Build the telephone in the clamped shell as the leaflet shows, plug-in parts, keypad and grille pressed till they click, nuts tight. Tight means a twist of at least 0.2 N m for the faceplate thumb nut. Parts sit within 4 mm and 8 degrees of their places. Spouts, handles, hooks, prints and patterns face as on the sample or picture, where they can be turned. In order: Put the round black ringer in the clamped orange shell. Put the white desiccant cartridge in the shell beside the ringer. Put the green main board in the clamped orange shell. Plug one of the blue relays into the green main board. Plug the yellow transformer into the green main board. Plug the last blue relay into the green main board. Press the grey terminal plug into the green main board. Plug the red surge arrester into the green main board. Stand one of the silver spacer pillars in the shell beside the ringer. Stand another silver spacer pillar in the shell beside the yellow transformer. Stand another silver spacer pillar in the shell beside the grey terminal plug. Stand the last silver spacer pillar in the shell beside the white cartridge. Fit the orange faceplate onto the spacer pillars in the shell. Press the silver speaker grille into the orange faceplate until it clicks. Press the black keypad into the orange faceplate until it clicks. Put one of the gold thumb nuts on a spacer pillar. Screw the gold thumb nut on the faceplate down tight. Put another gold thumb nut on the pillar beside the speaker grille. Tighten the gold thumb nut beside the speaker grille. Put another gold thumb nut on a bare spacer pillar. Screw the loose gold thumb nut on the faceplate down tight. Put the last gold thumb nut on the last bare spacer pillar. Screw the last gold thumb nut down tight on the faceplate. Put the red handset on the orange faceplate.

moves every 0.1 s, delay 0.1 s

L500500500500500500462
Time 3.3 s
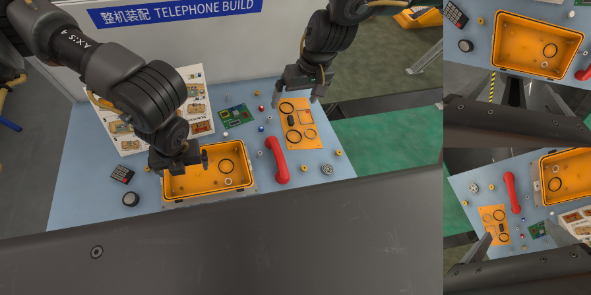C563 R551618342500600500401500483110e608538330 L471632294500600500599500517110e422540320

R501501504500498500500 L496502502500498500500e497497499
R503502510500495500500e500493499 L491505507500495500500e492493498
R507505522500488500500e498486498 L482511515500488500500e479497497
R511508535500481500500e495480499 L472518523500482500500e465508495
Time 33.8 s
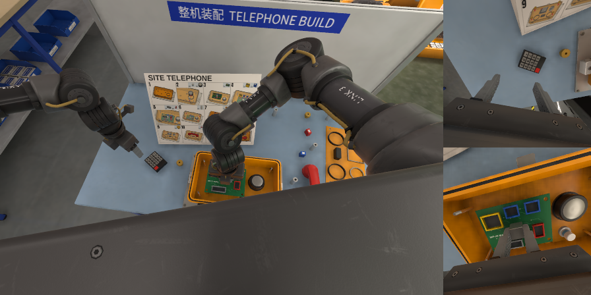C563 R501678301500600500599500488025e543581337 L415663326500600500582500443070e370568296

R501507501
R501509501501500500500
R501510501
R501509500
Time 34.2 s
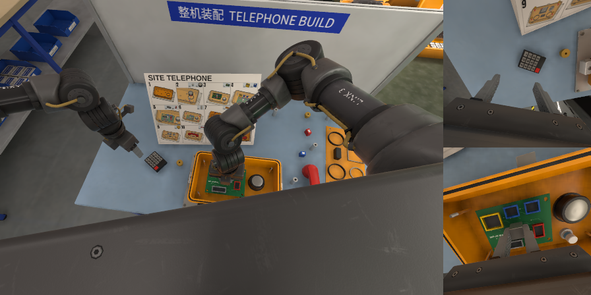C563 R501680302500600500599500488025e544583336 L415663326500600500582500443070e370568296

R501510500
R501512500
hold
hold
R501503500
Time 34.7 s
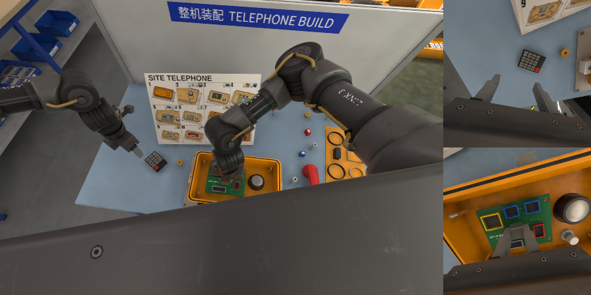C563 R501680302500600501599500488025e544583337 L415663326500600500582500443070e370569296

R501496500
R500493499
R499492499
R498495498
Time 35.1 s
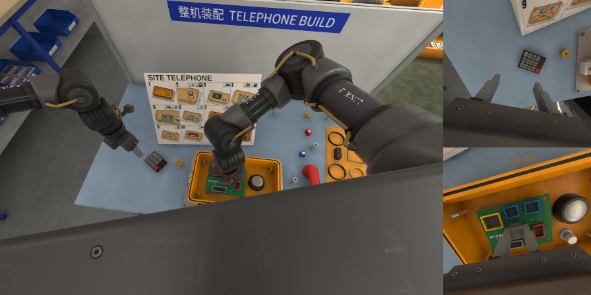C563 R501679301500600501599500488025e543582336 L415663325500600500582500443070e370568295

R498498498
hold
hold
hold
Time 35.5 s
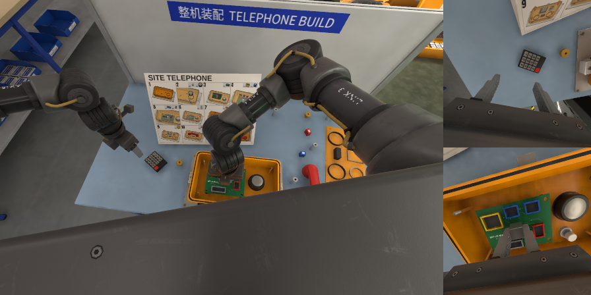C563 R501678301500600501599500488025e543582337 L416663326500600500582500443070e370568296

hold
R500499499
hold
hold
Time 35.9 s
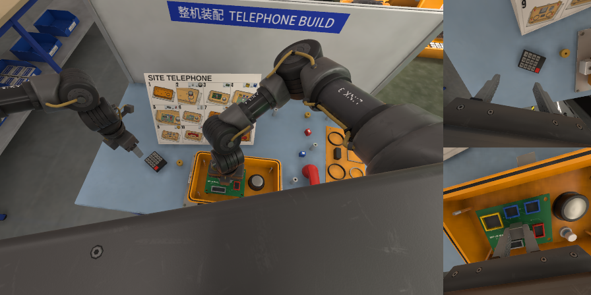C563 R501678301500600501599500488025e543582337 L415663326500600500582500443070e370568296

R500502500
R500504500
R500507499
R500508499
R500509499
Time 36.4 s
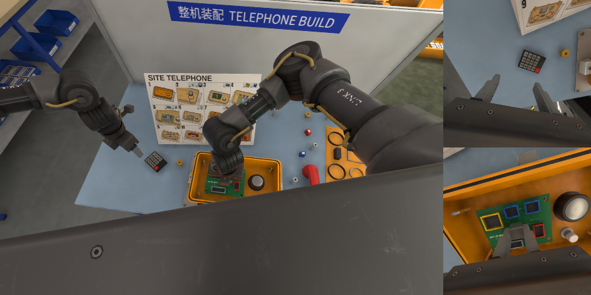C563 R501680301500600501599500488025e543584336 L415663326500600500582500443070e370568296

R500508500
R501506500
R501504500
R500502500
